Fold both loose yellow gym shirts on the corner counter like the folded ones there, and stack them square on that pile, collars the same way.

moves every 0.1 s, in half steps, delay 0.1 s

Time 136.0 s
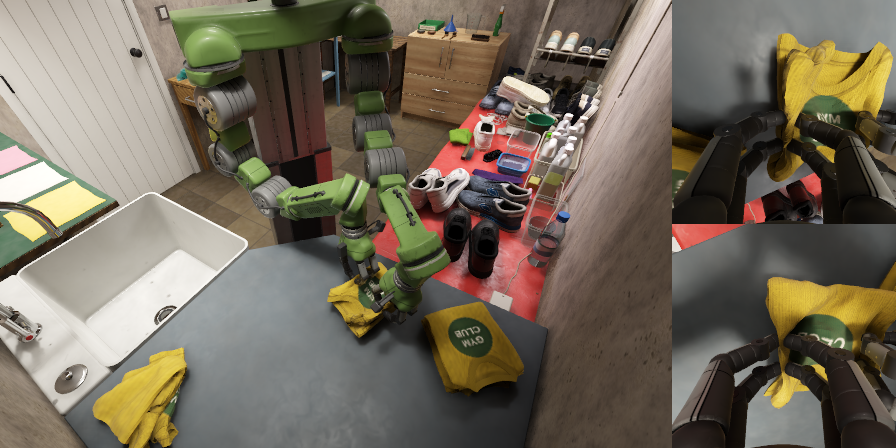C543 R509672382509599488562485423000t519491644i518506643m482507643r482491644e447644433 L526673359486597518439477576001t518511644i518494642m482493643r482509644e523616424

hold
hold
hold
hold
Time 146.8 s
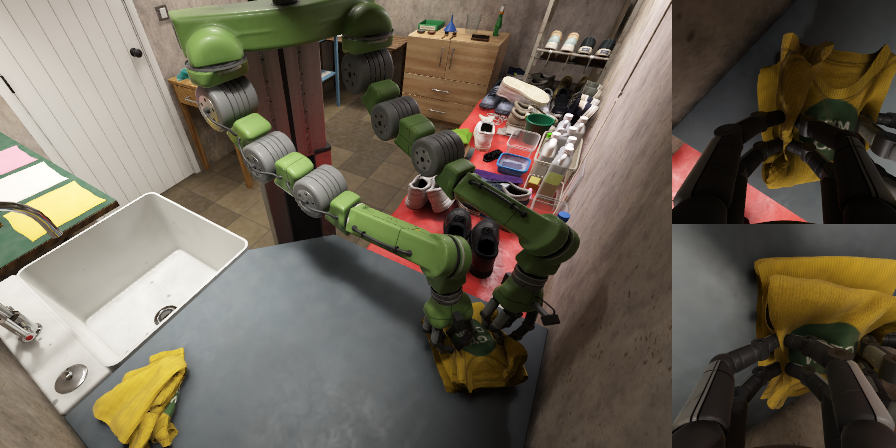C543 R556674337520597483596485524000t519491644i518506643m482507643r482491644e484613399 L584674341486596476403481483001t518511645i518494643m482493644r482509644e555607424

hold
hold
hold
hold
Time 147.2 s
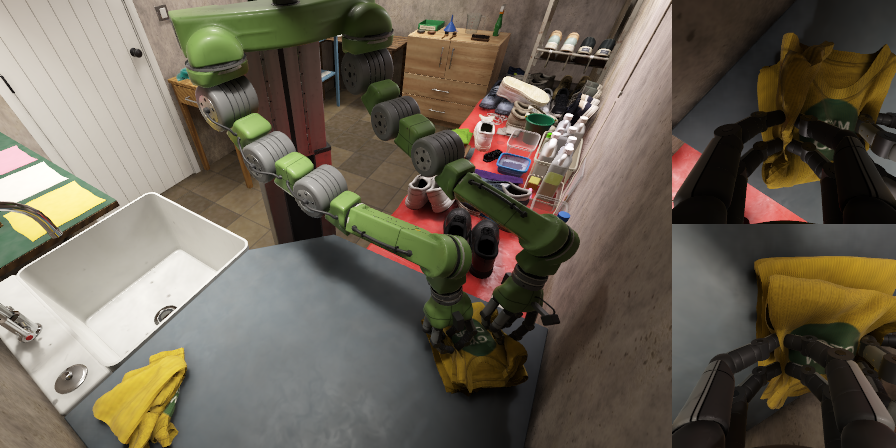C543 R556674337520597483596485524000t519491644i518506643m482507643r482491644e484613399 L584674341486596476403481483001t518511645i518494643m482493644r482509644e555607424

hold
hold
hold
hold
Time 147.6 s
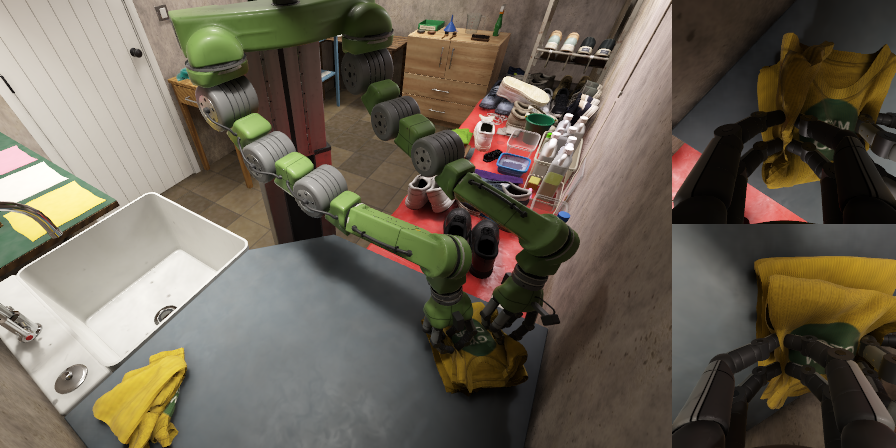C543 R556674337520597483596485524000t519491644i518506643m482507643r482491644e484613399 L584674341486596476403481483001t518511645i518494643m482493644r482509644e555607424

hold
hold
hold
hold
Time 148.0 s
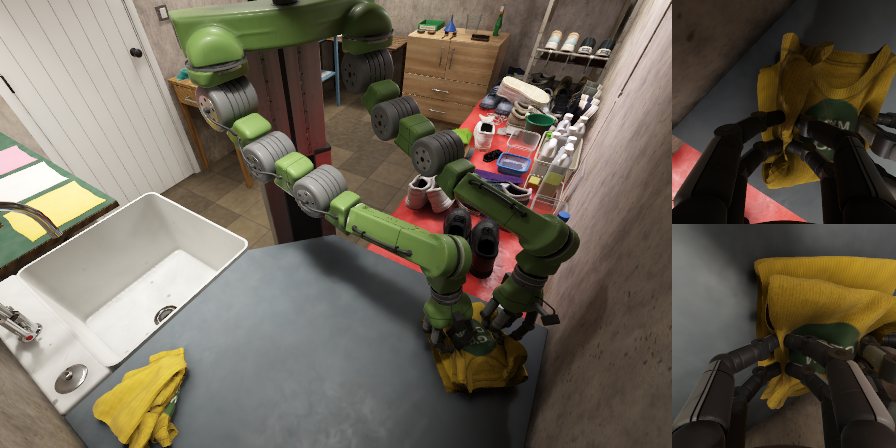C543 R556674337520597483596485524000t519491644i518506643m482507643r482491644e484613399 L584674341486596476403481483001t518511645i518494643m482493644r482509644e555607424

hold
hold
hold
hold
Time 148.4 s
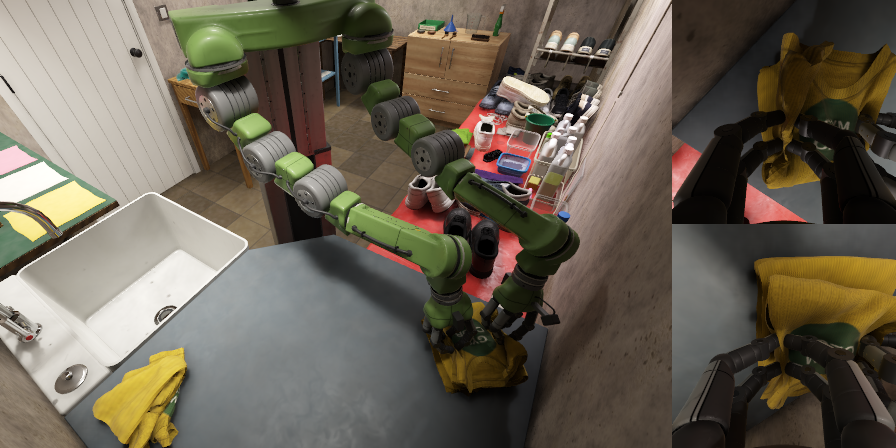C543 R556674337520597483596485524000t519491644i518506643m482507643r482491644e484613399 L584674341486596476403481483001t518511645i518494643m482493644r482509644e555607424

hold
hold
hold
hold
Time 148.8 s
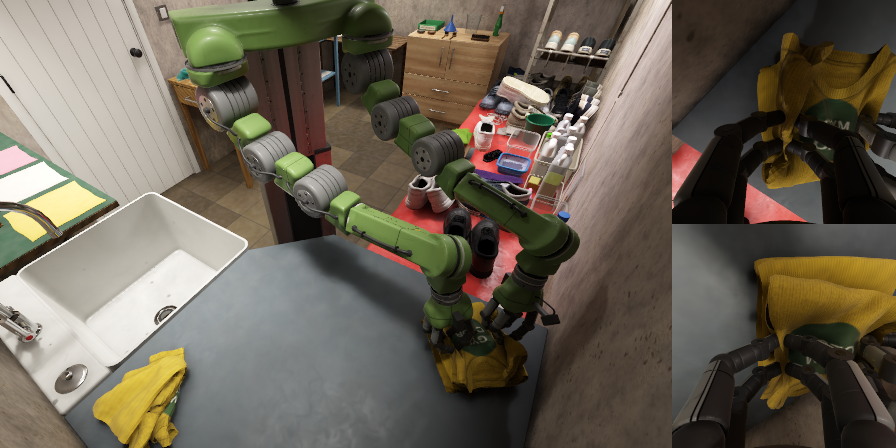C543 R556674337520597483596485524000t519491644i518506643m482507643r482491644e484613399 L584674341486596476403481483001t518511645i518494643m482493644r482509644e555607424

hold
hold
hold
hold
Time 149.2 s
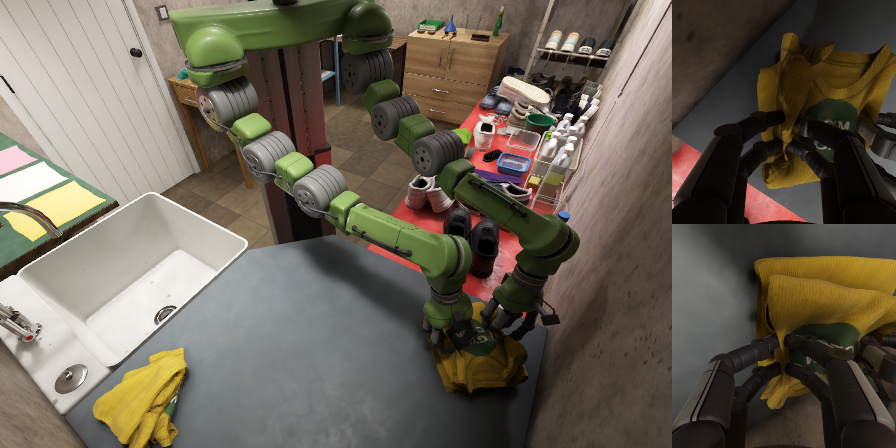C543 R556674337520597483596485524000t519491644i518506643m482507643r482491644e484613399 L584674341486596476403481483001t518511645i518494643m482493644r482509644e555607424

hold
R496500500 L498502505499498498500
R494500500 L500500504501498497500
R492498501 L500498504500500496500
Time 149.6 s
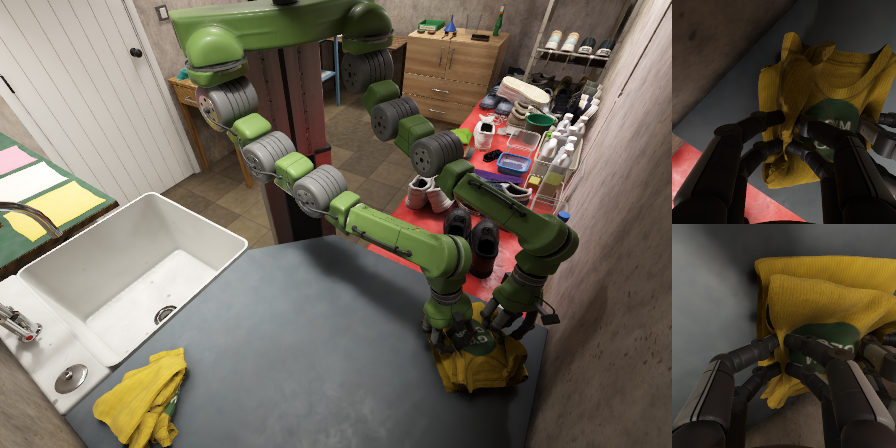C543 R556674337520597483596485524000t519491644i518506643m482507643r482491644e484613399 L585674342487596476403482482001t518511645i518494643m482493644r482509644e555607424

R492498501i500471482r500532480 L499498503500500496500t501478488m500530481r500469481
R492498501499500503500t499520489i500472483m500471482r500532481 L501498504500500496500i500527483m500529482r500470482
R492496501t500517491i500475486m500474485r500528484 L501496504500502496500t501481491i500523487m500525486r500474486
R492496501499500503500t500514494i500480490m500479490r500524488 L501498504500502496500t501485493i500518491m500520490r500479490
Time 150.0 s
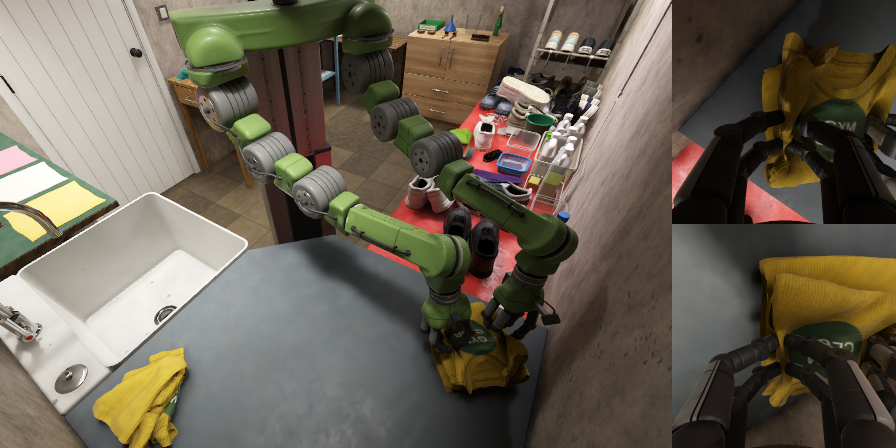C543 R554674337518597483596486524000t519490644i518506643m482507644r482491645e484614399 L586674342490597477403485483001t518511645i518494643m482493644r482509644e554608424

R491496499499500503500t500512494i500482491m500481490r500521489 L500498504501502497500t501487494i500516492m500517491r500481491
R492498501500500504500t500509496i500488495m500487494r500515493 L500496506501504497500t501491496i500511495m500512494r500487494e499500498
R492498501t499500500i500501500m500499500r500503499 L502496506500504496500t500499499i500499500m500500499r500498499
R492496501499500503500t500493502i500510503m500509502r500492501 L502496506500502496500t500506501i500490503m500491502r500507502
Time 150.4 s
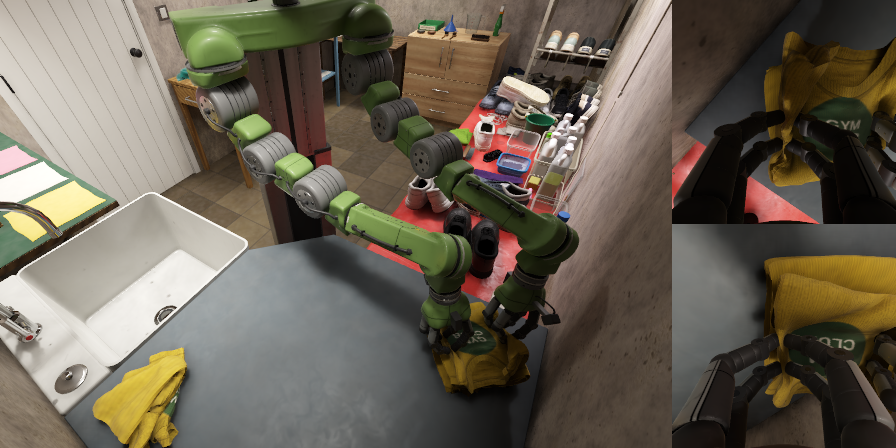C543 R553674337516597483596488524001t519490645i518507644m482508644r482491645e484613399 L587674342491597478402488485002t518511645i518493644m482491644r482510645e554608424

R492496501499502503500i500510503m500509503r500492502 L501496504500502496500i500490503r500507502
R492498501499502503500t500491501i500513502m500512502r500488501 L501496504500504496500t500509501i500487503m500488502r500511502
R492496501499500503500t500497501i500509502m500505501r500495501 L501496504t500504501i500494501m500494501
R492496501500500504500t500495500i500512501m500506500r500494500 L502496506499504498500t500505500i500494500m500494500r500508500
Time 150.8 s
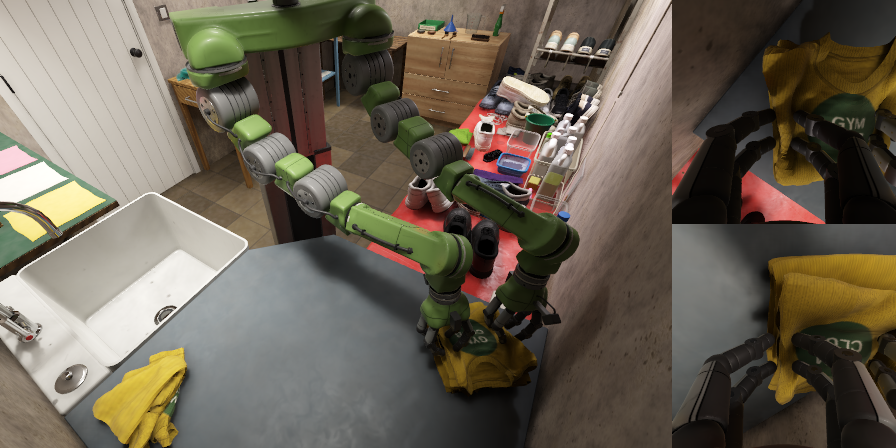C543 R552674336514597482597490523021t519481646i518518646m482518647r482481647e484613399 L588673342493597478401490487022t518519646i518482647m482481646r482518647e554608424

R490496502t500497500m500503500r500498500 L502496506500504496500t500502500i500497500m500497500r500503500
R490496502499500503500t500495500i500510500m500505500r500495500 L502494506t500505500i500495500m500495500r500504500
R489498500499500503500t500497500i500502500m500503500r500498500 L502494506500504496500t500503500i500497500m500497500r500502500
R487496501500502504500t500496500m500504500r500496500 L504494505500506496500t500503500i500496500m500497500r500503500
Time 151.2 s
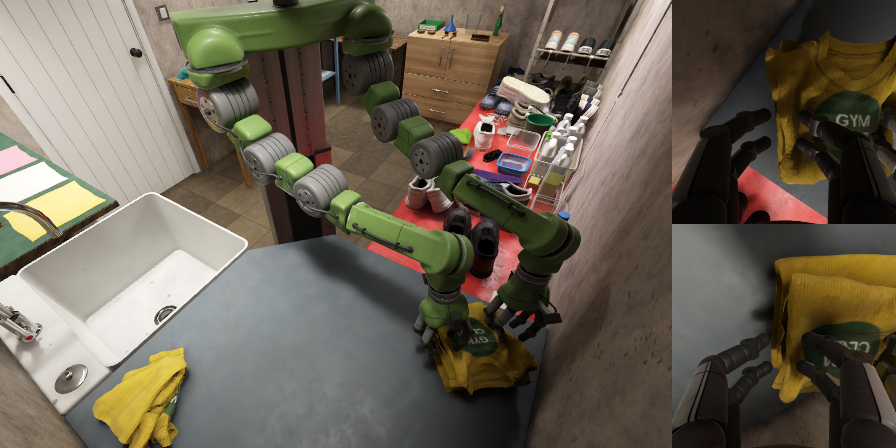C543 R551673336512598481597493523036t519477647i518529647m482523647r482477647e484613399 L589673343495598479401492489031t518524647i518477647m482476646r482524647e554608424

R486496501498502505500r500497500 L505496507500508494500t500502500m500498500
R486494503498500505500t500498500r500497500 L507496508500510494500m500498500r500502500
R486494503498500507500t500498500m500502500r500497500 L508496510500512494500t500502500i500498500m500497500r500502500
R488494502498502507500i500500499r500498500 L505494509500512494500m500498500
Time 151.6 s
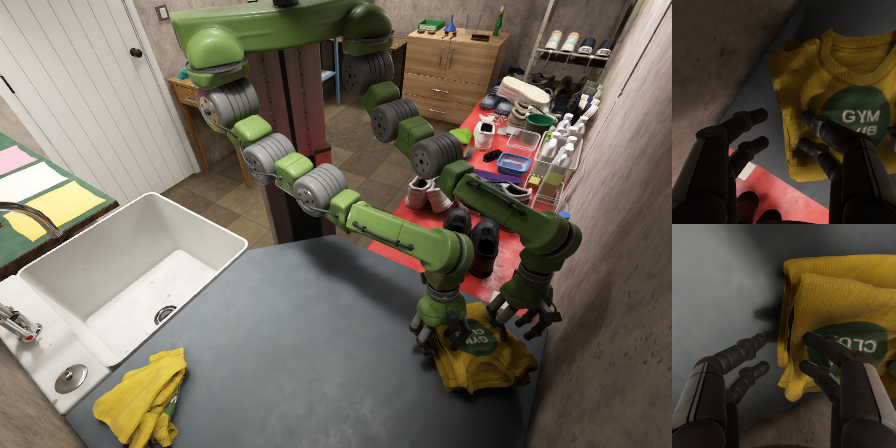C543 R549672336508598480597497523039t519473647i518528647m482526647r482474647e484612399 L591672343497598479400497496036t518526647i518474647m482474647r482527647e554608424

R489494504500502504500t500498500m500502500 L502494510500510494500t500502500i500498500m500498500r500501500
R491492505t500499500r500499500 L497490510500508496500r500501500
R492488507 L495486510
R495480510 L494480513500504500500
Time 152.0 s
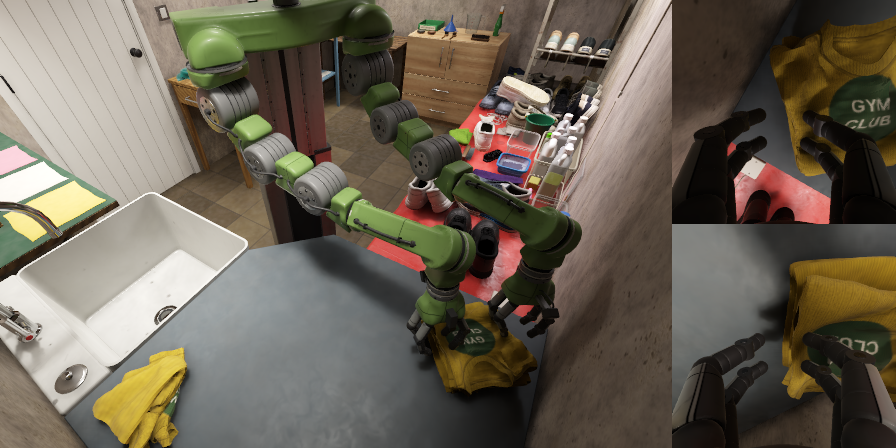C543 R547671336505598480598500522041t519472647i518529646m482528647r482472647e485612399 L592671345499598479400500503040t518528647i518472647m482472647r482528647e554610425

R495476515t500499500i500501500m500501500r500499500 L495474515500504500500t500501500i500499500m500499500r500501500
R495470515 L496470517500504500500
R494466517 L494466517500504500500
R495462519 L495462519
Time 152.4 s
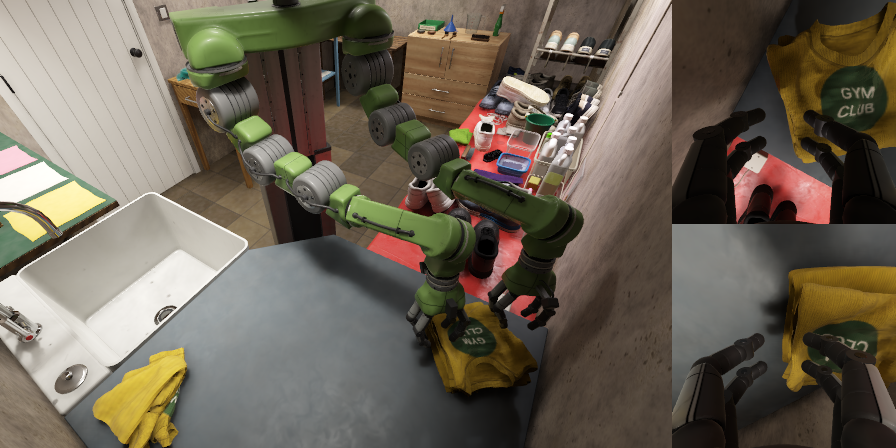C543 R547665339505598480598499522042t519471647i518529646m482529647r482471647e484612401 L592665348499598479400500507042t518529647i518471647m482471647r482529647e553612428

R493458520t500499500m500501500r500499500 L493458520500504500500t500501500i500499500m500499500r500501500
R493454520 L493454520501504502500
R493456520 L493456522503504501500e501490504
R494472513 L495472515e500496500
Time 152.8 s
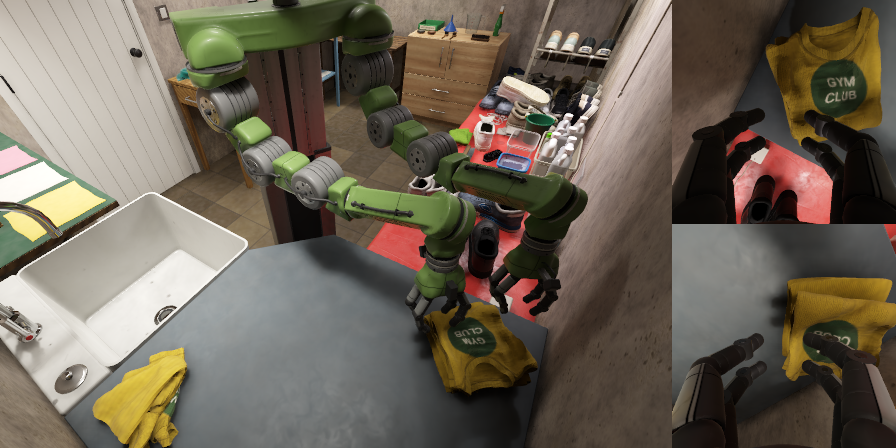C543 R546657343505598480598499522043t519470647i518529646m482530647r482470647e483610403 L591657351498598479400500509043t518530647i518470647m482470647r482530647e553611430

R496490506501500502500 L496490506
L496498501500500500500
hold
hold
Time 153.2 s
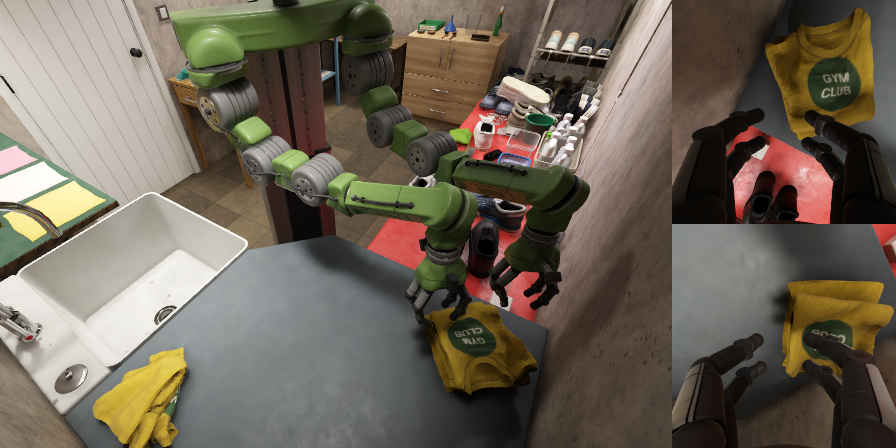C543 R546655344504598480598500522043t519470647i518529646m482530647r482470647e483609404 L591655352498598479400500510044t518530647i518470647m482470647r482530647e553611430

R469498508 L489498500499498498500t500502500i500498500m500498500r500502500
R442498512503498501500i500501500m500501500r500499500 L482498498499494498500i500497500m500497500r500503500
R431496510505496502500e460512507 L478498498501492497500t500503500i500496500m500496500r500504500e494502496
R432494507505496502500 L476500499501492497500m500498500
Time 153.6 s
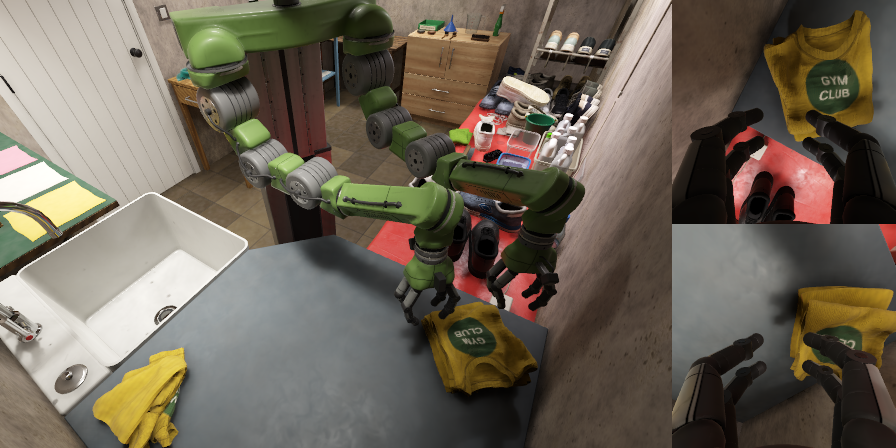C543 R539655345504598481597500523044t519470647i518530646m482530647r482470647e479612405 L589655352499598479400501507047t518532647i518468647m482468647r482532647e552612430

R436498506505496502500 L475504497499492498500t500504500i500496500m500496500r500504500
R439500504505496502500t500499500i500501500 L477506496499494498500t500503500i500498500m500498500r500502500
R442498501503498503500 L480504497500494496500t500504500i500496500m500496500r500504500
R445498498504498505500 L478506498501492497500
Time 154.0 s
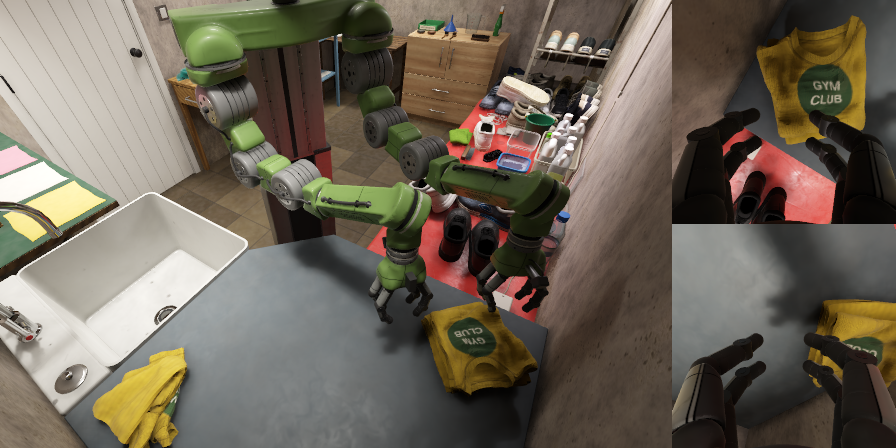C543 R524654346503599485597501526045t519469647i518531646m482530647r482469647e469615408 L584656351503598479400503501055t518536647i518464647m482465647r482536647e548614430

R447498495505496502500 L473508496500490500500t500505500i500495500m500495500r500505500
R446498493i500501500m500501500r500499500 L470512495498490501500t500502500i500498500m500497500r500503500
R448500492503498501500 L467516493499490503500t500505500i500495500m500495500r500505500
R450500494501496502500 L466520494499488503500t500502500i500497500m500497500r500503500
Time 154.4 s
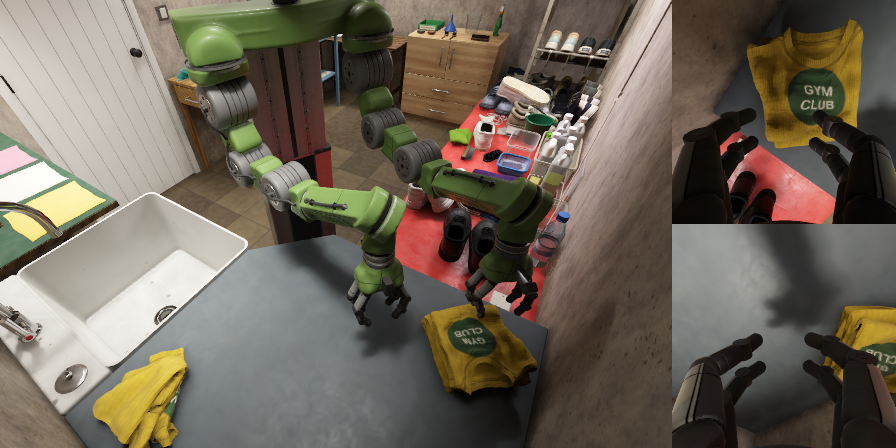C543 R514654345503599487596501528046t519469647i518531646m482531647r482469647e464616408 L579658349504598479400503494062t518540647i518461647m482461647r482539647e545616430

R450500492501496502500 L468524495499488503500t500505500i500494500m500494500r500505500
R450500494503498503500t500499500m500501500r500499500 L470524495499490503500t500502500i500497500m500497500r500502500
R453500495503498501500 L475526497501490502500t500506500i500494500m500494500r500506500
R454500492503496501500 L485524499501490502500
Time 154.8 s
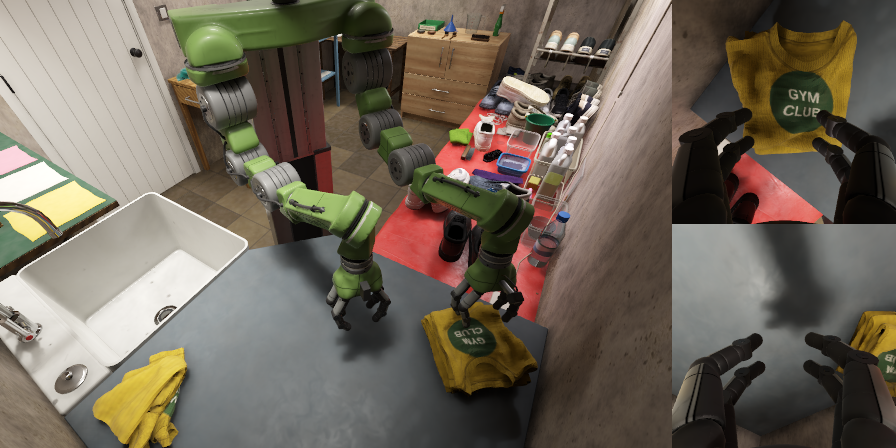C543 R502654343502599489595501530047t519468647i518531646m482532647r482468647e457617409 L572665347504598480401501485074t518545647i518455647m482455647r482544647e541619430

R454500492 L492520501
R457500493503498501500t500499500i500501500m500501500r500499500 L496518501498498501500
R457500495503496501500 L499520503
R457502495 L500520504
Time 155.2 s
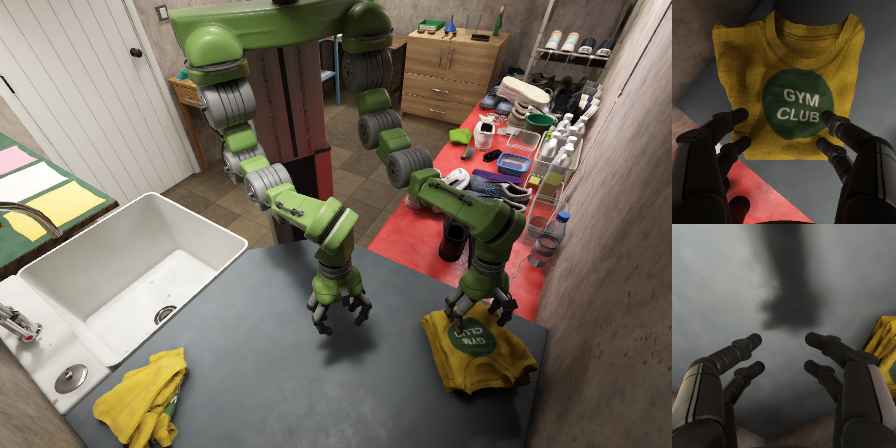C543 R493655341502600491594501533048t519468647i518532646m482532647r482468647e452617409 L571669347504598479402500482080t518548647i518452647m482452647r482548647e540621431

R459502494501498502500i500501500 L499518503
R462502496501498502500 L499516503
R476500499501498502500
R492500501 L499502503
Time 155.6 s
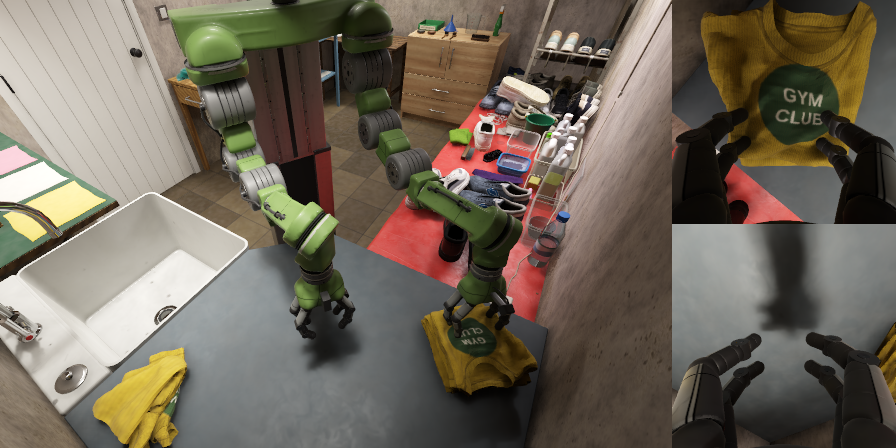C543 R486655340502600491594501535049t519467647i518533646m482532647r482467647e449617409 L571673347504598479402500482080t518548647i518452647m482452647r482548647e540622431

hold
hold
hold
hold
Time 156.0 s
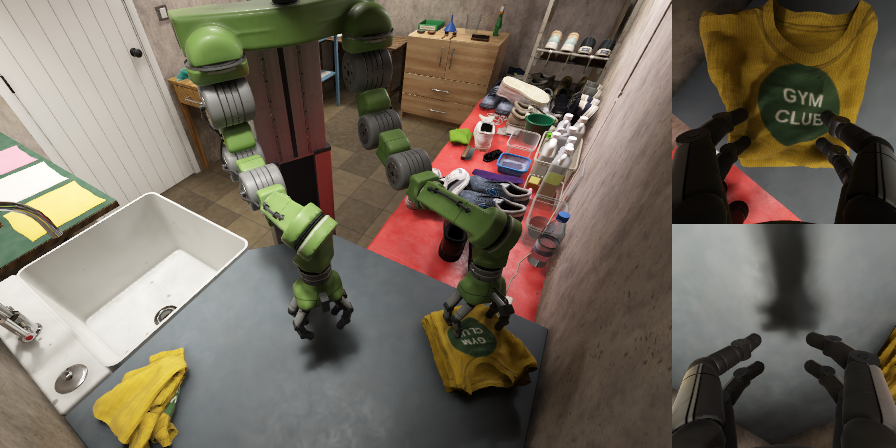C543 R485655339501600491594502535049t519467647i518533646m482532647r482467647e449617409 L571673347504598479402500482080t518548647i518452647m482452647r482548647e540623431

L501500502
R501498504 L501500504
hold
hold
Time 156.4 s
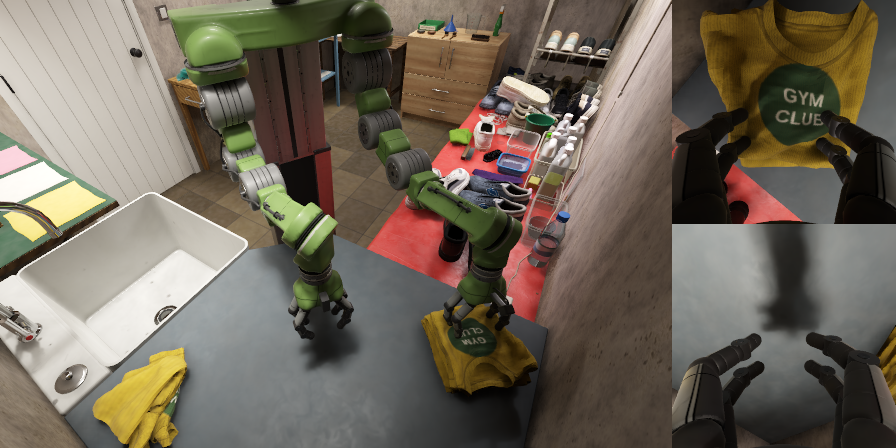C543 R486655340501600491594502535049t519467647i518533646m482532647r482467647e449617409 L572673347504598479402500482080t518548647i518452647m482452647r482548647e540623431

hold
hold
hold
hold
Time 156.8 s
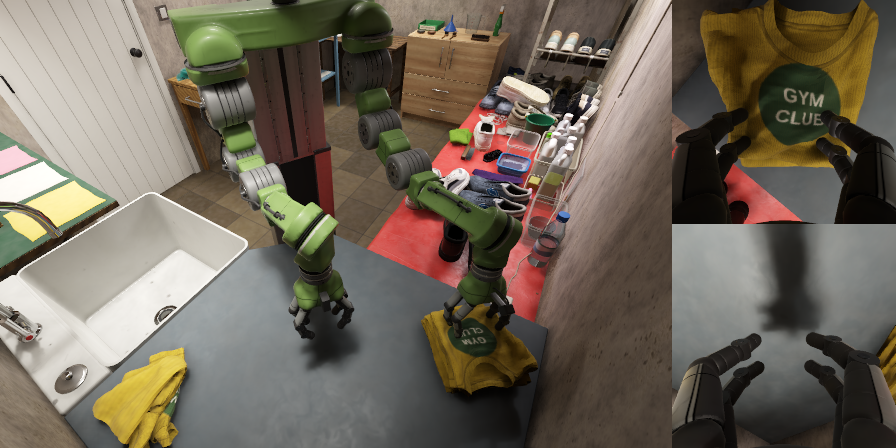C543 R486655340501600491594502535049t519467647i518533646m482532647r482467647e449617409 L572673347504598479402500482080t518548647i518452647m482452647r482548647e540623431

hold
R486498503500498500500 L500502504e500512496
R473498502500496500500 L498506507e500514496
R464498501500496500500 L498504507500498500500e499508498
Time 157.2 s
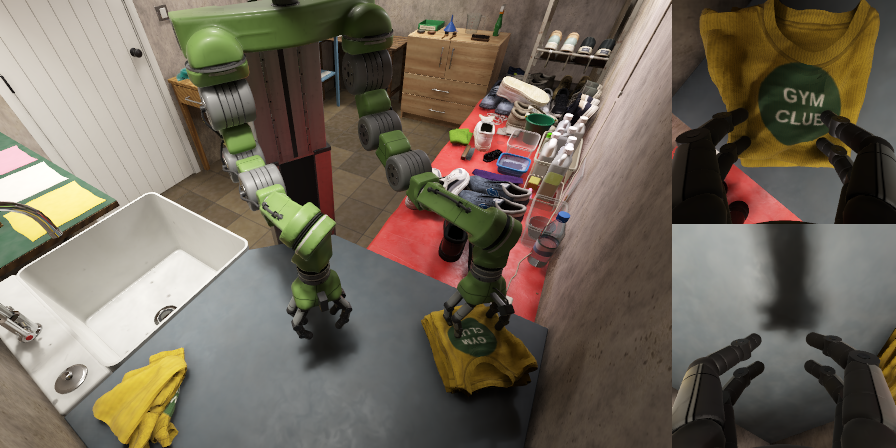C543 R483655340501600492593502536049t519467647i518533646m482532647r482467647e448618410 L572674348504598479402500482080t518548647i518452647m482452647r482549647e540625432

R460498503500496500500e492500501 L497500510500496500500e499500503
R456500502500494500500e484510504 L496502512500496500500r500499499
R454498503500494500500e482512503 L496502512501496502500
R457500504501494502500 L496502512501496502500
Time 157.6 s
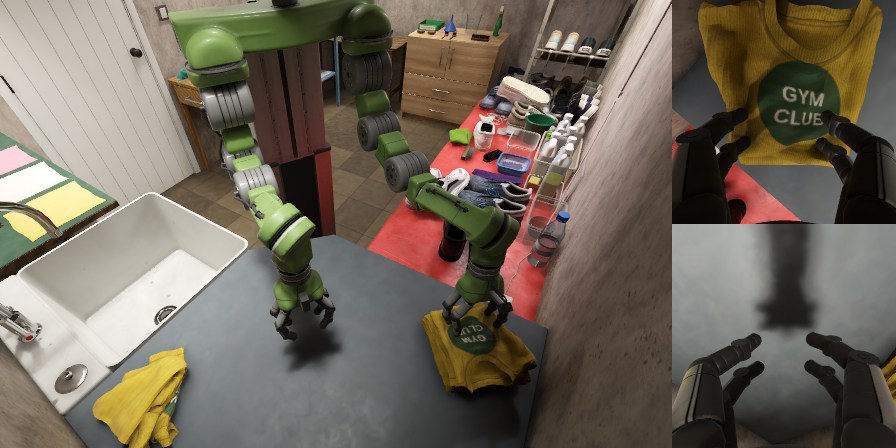C543 R475655340502600492592501539049t519467647i518533646m482532647r482467647e445619411 L571674349504598480402500479080t518548647i518452647m482451646r482548646e540625433

R458498501 L496500512499494503500
R464500501500496500500 L495500515r500501501
R471498503500496500500e492508501 L495502515500496500500
R482498505e497508499 L495502510
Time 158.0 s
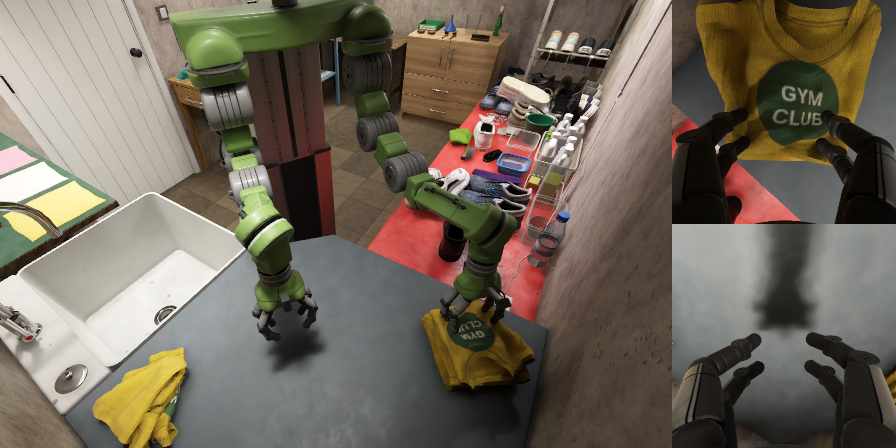C543 R467655340502600492590502543049t519467647i518533646m482532647r482467647e441620413 L571674351504598479403499476080t518548647i518452647m482451646r482548646e539627434

Lm500501501
hold
Lm500502500
Lm500502500
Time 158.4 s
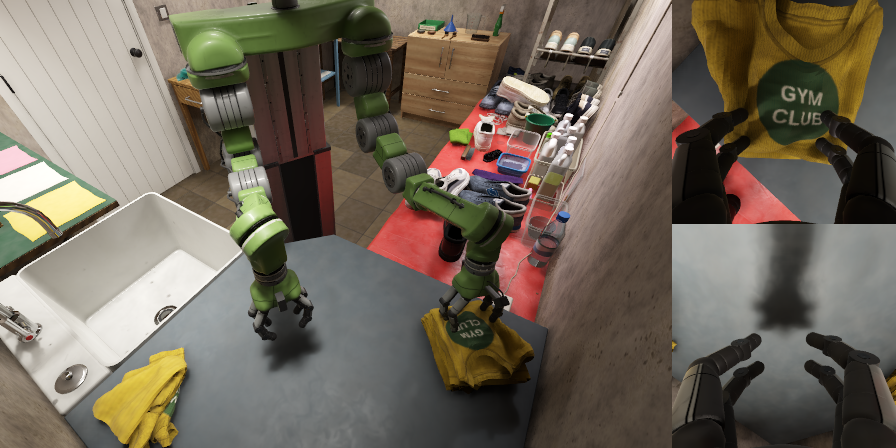C543 R465655340502600492590502543049t519467647i518533646m482532647r482467647e440621413 L570674352504598480403499475080t518548647i518452647m482451647r482547647e539628435

Lr500501500
L499500503m500502500
hold
hold
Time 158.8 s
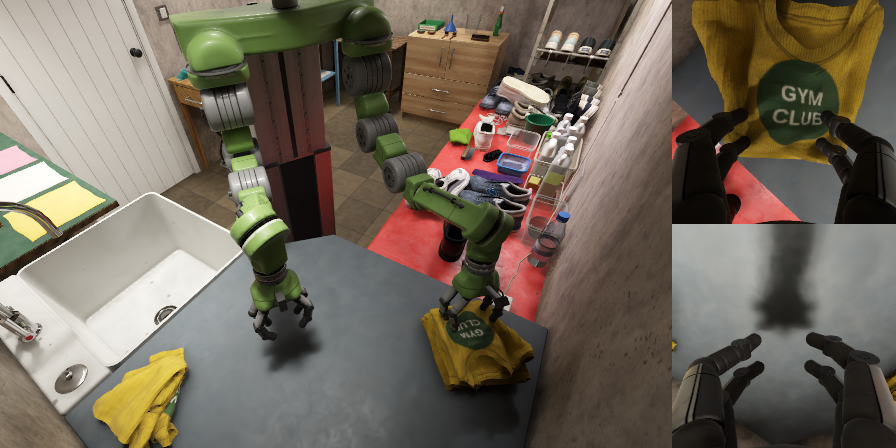C543 R465655340502600492590502543049t519467647i518533646m482532647r482467647e440621413 L570674352504598480403499475080t518548647i518452647m482452647r482548647e539628435

Lr500501500
hold
Lr500502500
L499500503
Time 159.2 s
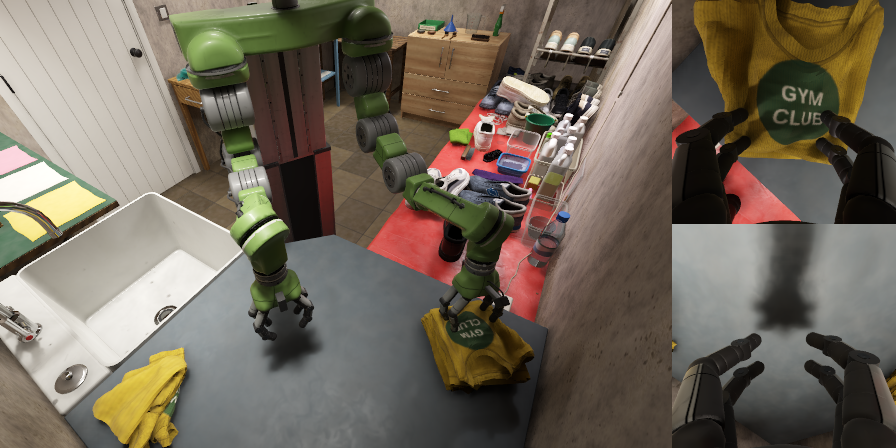C543 R465655340502600492590502543049t519467647i518533646m482532647r482467647e440621413 L570674352504598480403499475080t518548647i518452647m482452647r482548647e539628435

L499492503
L499480503
L499472503r500501500
L499468503r500499500
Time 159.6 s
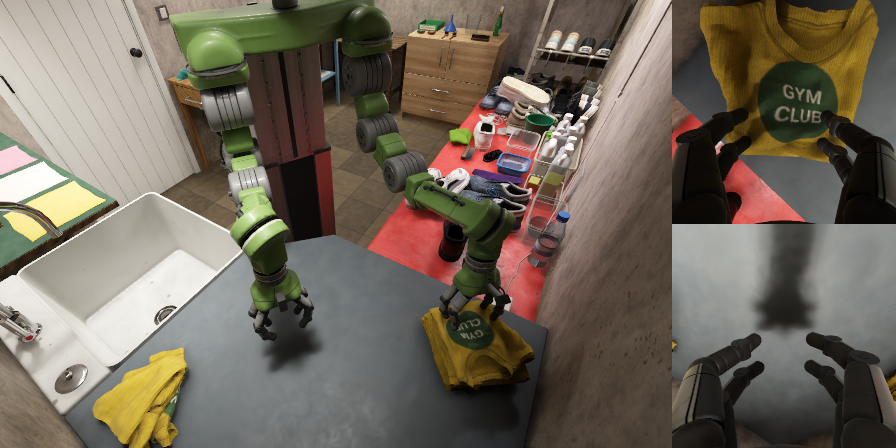C543 R465655340502600492590502543049t519467647i518533646m482532647r482467647e440621413 L570672352504598480403499475080t518548647i518452647m482453647r482549647e539628435

L499470503m500499500
L499472503t500499500i500501500m500502500
L498472505t500498500i500503500m500503500r500497500
L495474510502502499500t500493500i500510500m500511500r500489500
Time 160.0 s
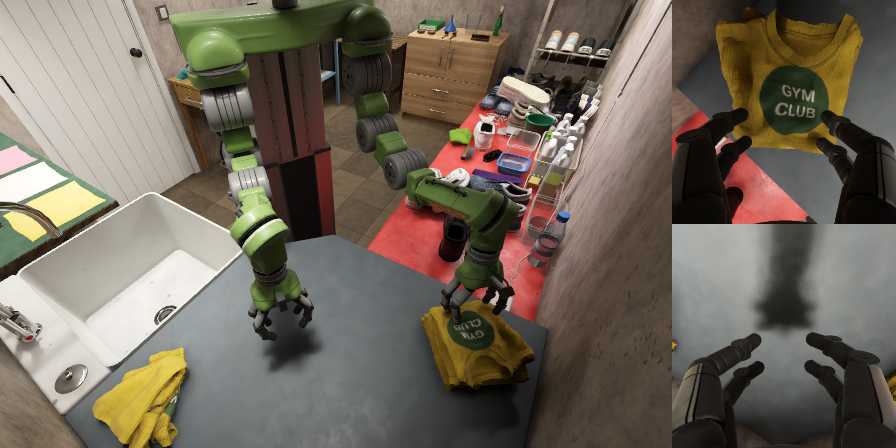C543 R465655340502600492590502543049t519467647i518533646m482532647r482467647e440621413 L570665352504598479403499475079t518548647i518452647m482453647r482548647e539625434

L492474518503504501500t500497500i500503500m500503500r500497500
L488474524503506501500t500497500i500503500m500502500r500496500
L486476529502506499500t500497500i500505500m500505500r500495500
L481476535502504499500t500492500i500513499m500513499r500487499
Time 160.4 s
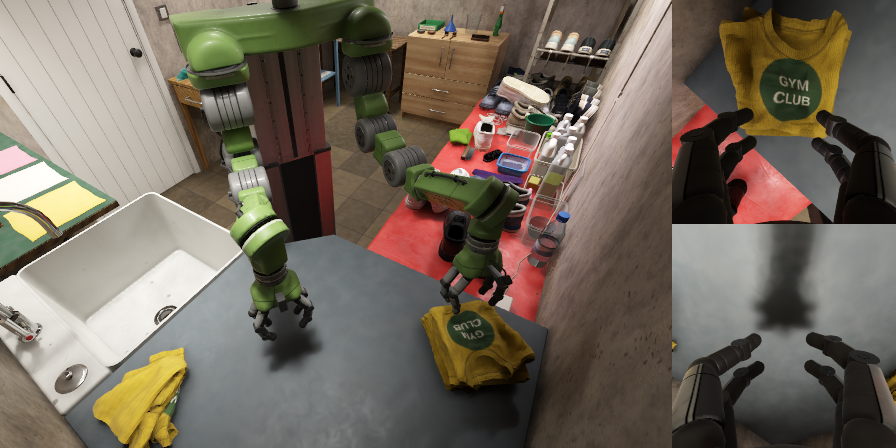C543 R465655340502600492590502543049t519467647i518533646m482532647r482467647e440621413 L568660356504598481402499479069t518543647i518458647m482459647r482542647e539623436

L478478538504504500500t500497500i500503500m500502500r500497500
L479478540504504500500t500498500
L486484529
hold
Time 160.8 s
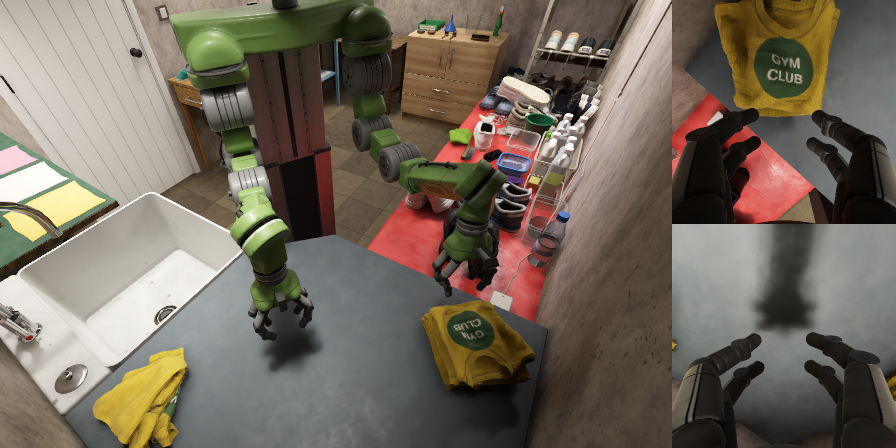C543 R465655340502600492590502543049t519467647i518533646m482532647r482467647e440621413 L564655364503598482402500481059t518538647i518463647m482463647r482537647e536624441

hold
hold
hold
hold
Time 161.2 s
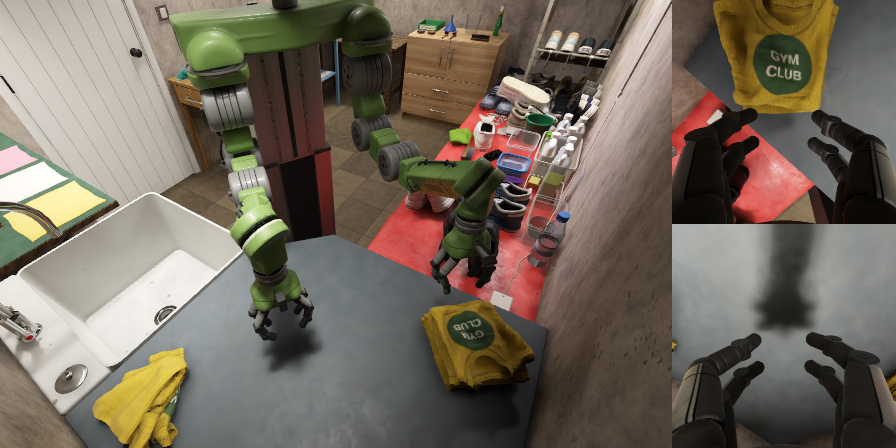C543 R465655340502600492590502543049t519467647i518533646m482532647r482467647e440621413 L564655364503598483402500481060t518538647i518462647m482462647r482538647e536623442

R499498503 B500500498
B500500492
B500500483
B500500472
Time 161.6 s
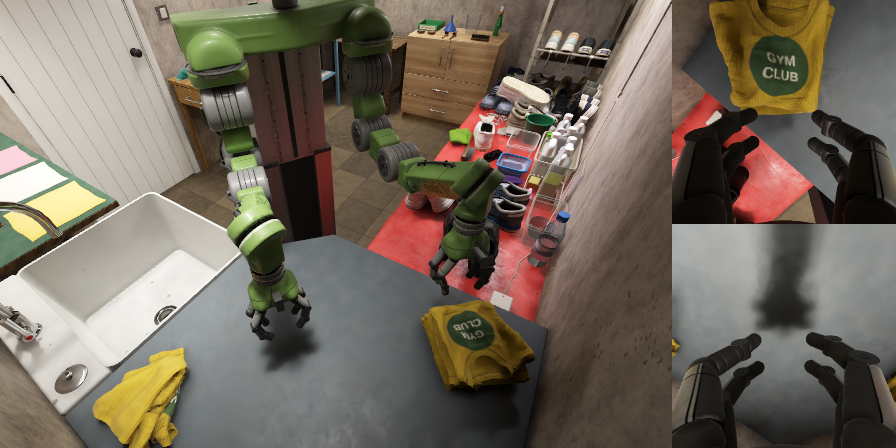C543 R463655340501600492591502541049t519467647i518533646m482532647r482467647e439621413 L562655363503598483401500483060t518538647i518462647m482462647r482538647e535623441

B500500462
B500500452
B500500444
B500500437
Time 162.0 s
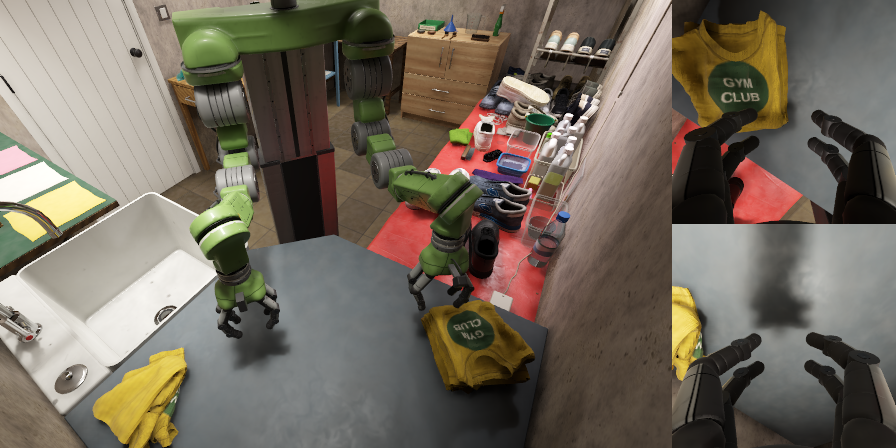C543 R441655341500600492596502528049t519467647i518533646m482532647r482467647e428621418 L542655349500598483400500498060t518538647i518462647m482462647r482538647e527623430

B500499432
B499499427
B499500423
B500500421
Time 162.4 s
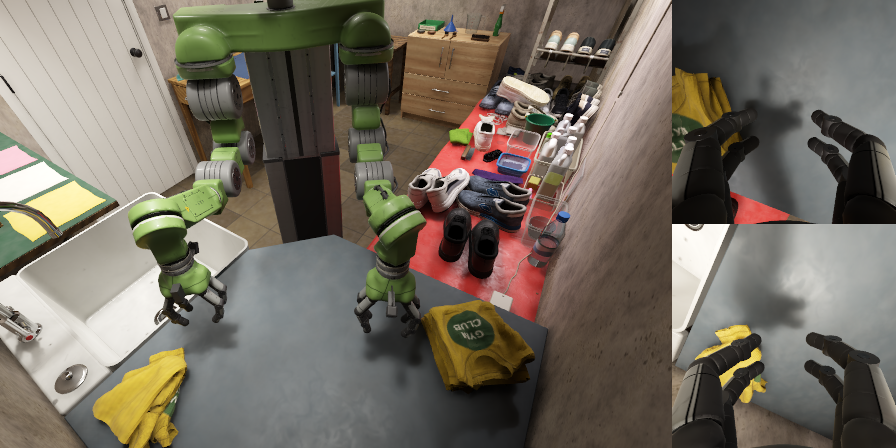C543 R409655350499600492600502506049t519467647i518533646m482532647r482467647e413621427 L510655335497599483402500520060t518538647i518462647m482462647r482538647e513623418

B500500420
B500500421
B500500423
B500499427
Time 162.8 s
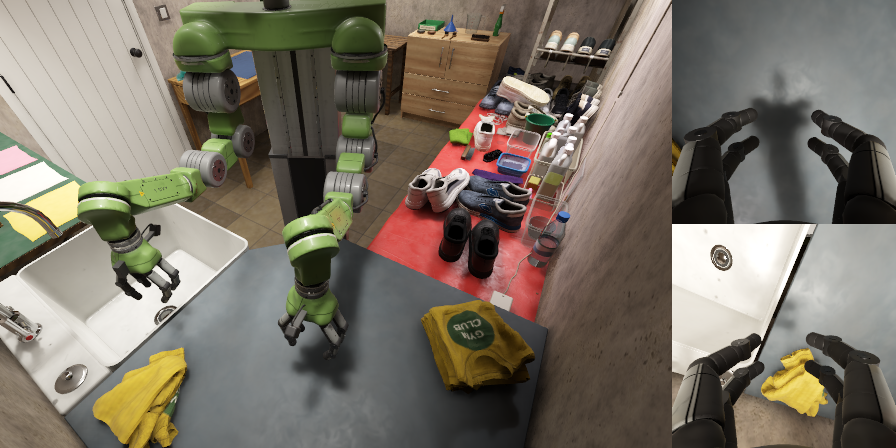C543 R381655364497600492599502485049t519467647i518533646m482532647r482467647e403621437 L477655329493599484408500540060t518538647i518462647m482462647r482538647e499623410

B500499432
B500500438
B500500446
B499500454
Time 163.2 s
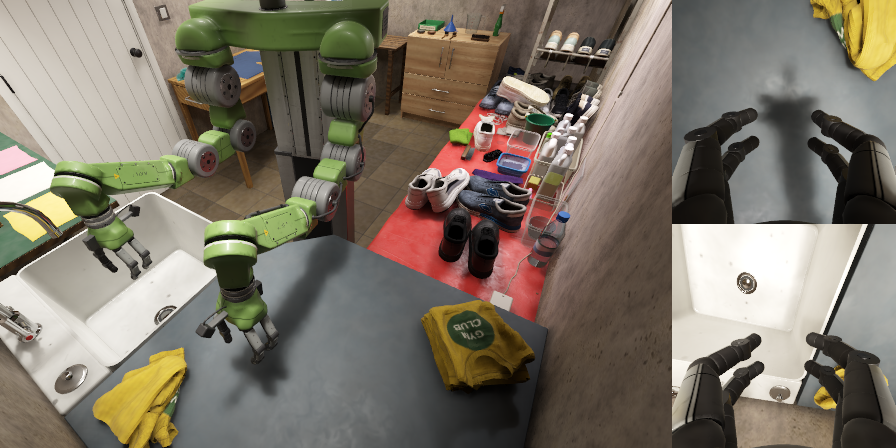C543 R356655385495600493593502464049t519467647i518533646m482532647r482467647e392621453 L441655330490599486419500559060t518538647i518462647m482462647r482538647e479623403

B499500463
B500500472
B501500483
B500500493
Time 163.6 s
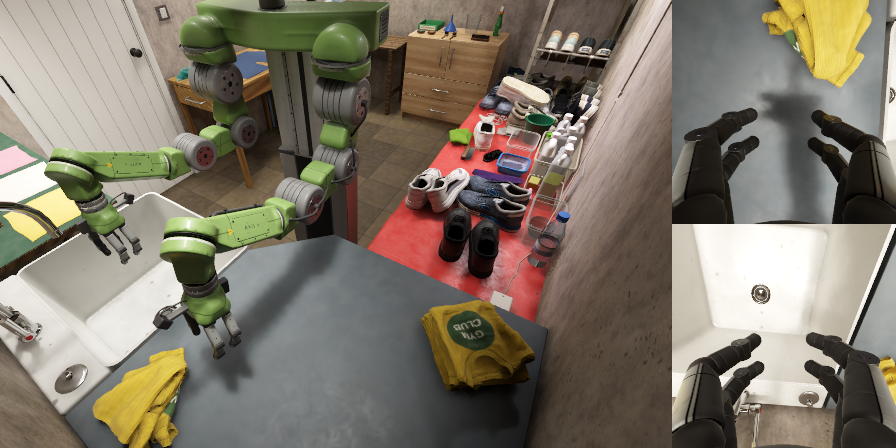C543 R348655394495600494590502456049t519467647i518533646m482532647r482467647e390621459 L428655332489598487424500565060t518538647i518462647m482462647r482538647e472623402

hold
hold
hold
hold
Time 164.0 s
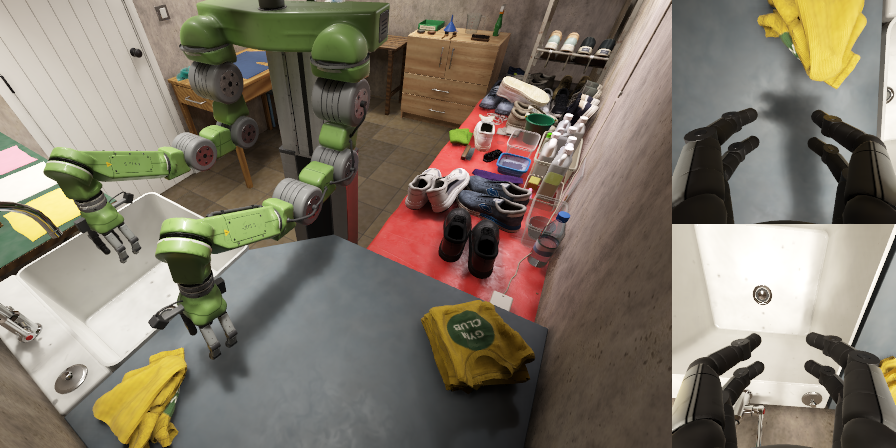C543 R347655395495600494589502455049t519467647i518533646m482532647r482467647e389621460 L428655332489598487425500566060t518538647i518462647m482462647r482538647e471623402

hold
hold
Lt500502500i500498500m500498500r500502500
Lt500511502i500489502m500489502r500511502
